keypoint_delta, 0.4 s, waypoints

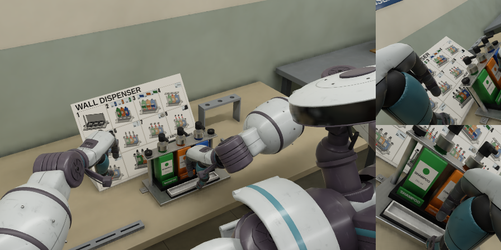R 9 822 1016, -12 97 20, -50 -24 83, 18, tips 22 33 153, 22 87 155, 9 56 79. L -222 657 885, 10 86 50, -18 51 -84, 19, tips 22 -31 153, 23 -85 155, 9 -54 93. Base. Camera 1671, -1 52 85, 100 2 0

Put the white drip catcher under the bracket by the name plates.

R537447501491499504491500493t499499500i500499500m500498511 L500500500499502496501497503t500499500i499500499m500500499 B500500500
